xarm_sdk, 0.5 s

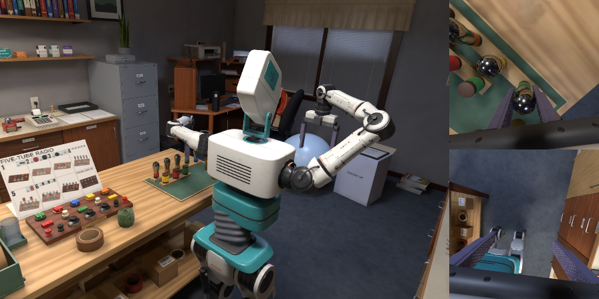R 341 -150 406, 0 0 -100, 0 -100 0, 128. L 365 711 88, 0 0 -100, 60 80 0, 40. Base. Camera -892 -621 884, 72 58 -37, 64 -76 5
right.set_servo_cartesian([340.6, -149.9, 406.0, 180.0, 0.0, 0.0])
right.set_gripper_position(850)
left.set_servo_cartesian([365.2, 711.3, 88.5, 179.8, -0.1, 142.8])
left.set_gripper_position(264)
base.move(0.0, 0.0, 0.0)

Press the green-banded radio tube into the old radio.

right.set_servo_cartesian([340.4, -150.3, 406.1, 180.0, 0.0, 0.0])
left.set_servo_cartesian([351.3, 712.4, 187.1, 179.9, -0.1, 142.9])
left.set_gripper_position(202)
